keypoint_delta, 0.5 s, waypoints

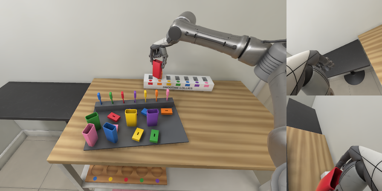R 75 330 666, 0 100 -1, -74 1 67, 31, tips 13 17 134, 16 79 135, 7 49 68, -11 47 60. L -493 224 285, 0 100 0, 31 0 -95, 104, tips 9 10 133, 25 -112 135, 7 -113 135, -11 -113 131. Base. Head -18 39. Camera 1351, 0 63 77, 100 0 0

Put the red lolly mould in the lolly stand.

R484516582474500502529499502t502531493i504472492m500499501r500499500 L500500500 B500500500 E501500
